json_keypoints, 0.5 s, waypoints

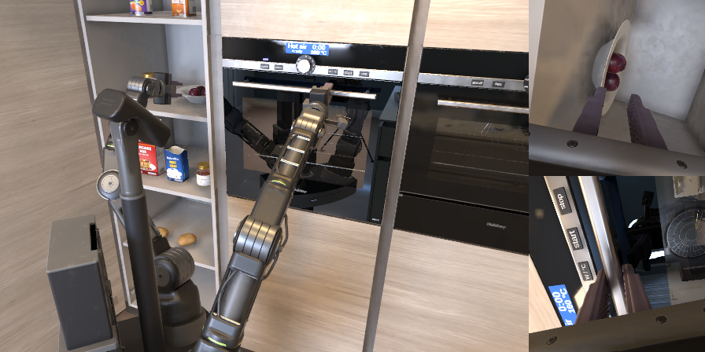R 598 267 1363, 67 72 20, 14 14 -98, 18. L 234 771 1291, 62 75 -23, 15 18 97, 30. Camera -72 -806 1640, 36 84 -41, 92 -39 1
{"right": {"points": [518.2, 180.8, 1338.9, 595.8, 264.0, 1381.8, 601.2, 269.4, 1344.4]}, "left": {"points": [160.1, 681.0, 1318.4, 237.9, 775.7, 1315.1, 230.6, 766.8, 1266.5]}}

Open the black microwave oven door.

{"right": {"points": [458.5, 113.4, 1331.1, 535.3, 203.4, 1356.0, 537.1, 205.2, 1327.1]}, "left": {"points": [159.6, 680.3, 1319.5, 237.4, 774.9, 1316.0, 230.0, 766.0, 1267.4]}}
